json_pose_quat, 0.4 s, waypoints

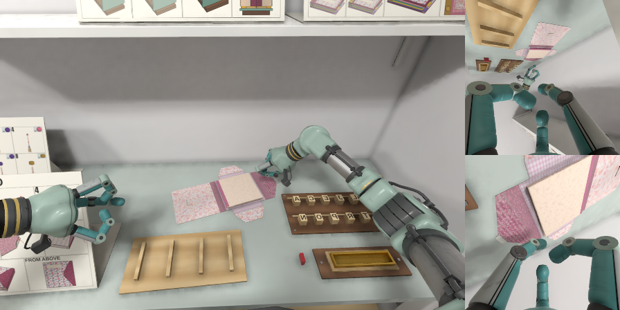R 681 -178 68, 35 47 -81, 48 65 59, 10, tips 0 0 146, 17 10 109, -16 10 109. L 445 211 229, 56 -63 -53, 60 75 -27, 9, tips 0 0 147, 16 -10 108, -16 -10 108. Base. Camera 112 -7 607, 78 -8 -62, -10 -100 0
{"right": {"position": [0.681, -0.178, 0.068], "rotation": [0.098, 0.300, 0.903, 0.292], "gripper": 0.010, "thumb": [0.000, 0.000, 0.146], "index": [0.017, 0.010, 0.109], "middle": [-0.016, 0.010, 0.109]}, "left": {"position": [0.445, 0.211, 0.229], "rotation": [0.402, 0.227, 0.846, -0.267], "gripper": 0.009, "thumb": [0.000, 0.000, 0.147], "index": [0.016, -0.010, 0.108], "middle": [-0.016, -0.010, 0.108]}, "base": [0.000, 0.000, 0.000]}

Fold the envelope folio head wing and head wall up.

{"right": {"position": [0.689, -0.105, 0.068], "rotation": [0.086, 0.267, 0.914, 0.294], "thumb": [0.000, -0.001, 0.147]}, "left": {"position": [0.445, 0.212, 0.229], "rotation": [0.402, 0.227, 0.846, -0.266], "middle": [-0.017, -0.010, 0.108]}, "base": [0.001, -0.019, -0.060]}
